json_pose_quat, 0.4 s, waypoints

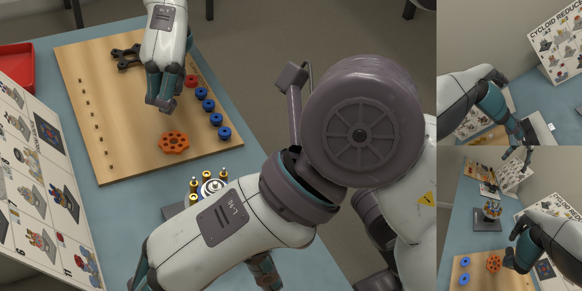R 629 -146 928, 3 4 -100, 56 83 5, 7, tips 24 38 133, 26 77 136, 8 54 93. L 734 276 1047, 0 0 -100, -100 0 0, 119, tips 22 14 152, 30 -130 154, 6 -130 154. Camera 824 529 1538, -27 -65 -72, -93 37 1
{"right": {"position": [0.629, -0.146, 0.928], "rotation": [0.006, 0.295, 0.955, 0.024], "gripper": 0.007, "thumb": [0.024, 0.038, 0.133], "index": [0.026, 0.077, 0.136], "middle": [0.008, 0.054, 0.093]}, "left": {"position": [0.734, 0.276, 1.047], "rotation": [0.000, -0.707, 0.707, 0.001], "gripper": 0.119, "thumb": [0.022, 0.014, 0.152], "index": [0.030, -0.130, 0.154], "middle": [0.006, -0.130, 0.154]}}

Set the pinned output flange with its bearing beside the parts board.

{"right": {"position": [0.629, 0.013, 0.930], "rotation": [0.011, 0.253, 0.967, 0.038], "gripper": 0.006, "thumb": [0.024, 0.039, 0.133], "middle": [0.009, 0.054, 0.093]}}
